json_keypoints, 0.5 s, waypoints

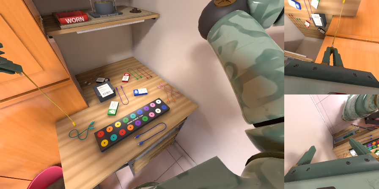R 141 -489 380, 0 0 -100, 0 100 0, 110. L 518 235 413, 64 -10 -76, 2 99 -12, 11. Base. Head -20 47. Camera 135 -27 590, 64 -24 -73, -34 -94 0
{"right": {"points": [140.9, -488.9, 500.4, 140.9, -553.9, 380.4, 140.8, -423.9, 380.4]}, "left": {"points": [441.1, 247.4, 503.8, 518.4, 250.3, 410.8, 517.7, 219.8, 414.3]}, "base": [0.0, 0.0, 0.000], "head": [-0.351, 0.816]}

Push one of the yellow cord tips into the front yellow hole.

{"right": {"points": [141.5, -489.5, 500.1, 141.4, -554.5, 380.1, 141.4, -424.5, 380.1]}, "left": {"points": [487.2, 174.4, 542.7, 591.2, 175.9, 482.0, 590.6, 155.8, 483.9]}}
